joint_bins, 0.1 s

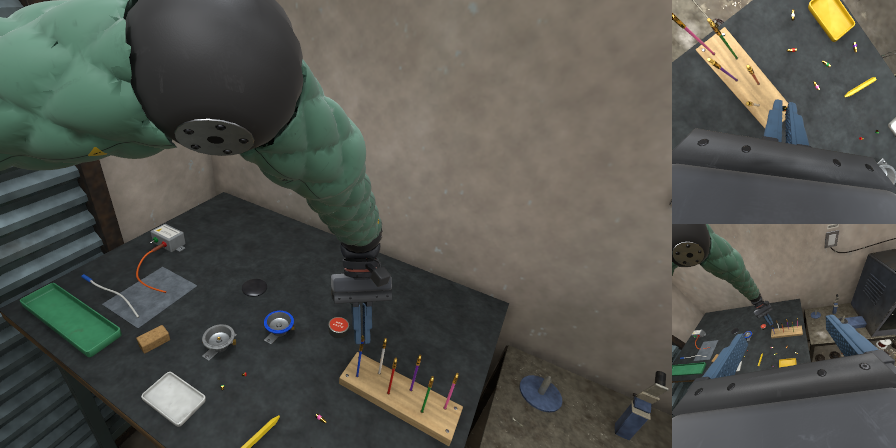R joints 46 47 -24 137 -108 63 11, 635 -121 560, 53 78 -34, 83 -55 5, 110. L joints 107 -14 140 94 85 72 18, 787 343 140, 2 -50 -87, -100 -2 -1, 7. Torso joints 819. Camera 648 -154 727, 12 83 -54, 99 -11 6

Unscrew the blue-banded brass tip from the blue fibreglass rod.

128 128 128 128 128 128 128 255 132 126 132 138 149 115 148 0 128
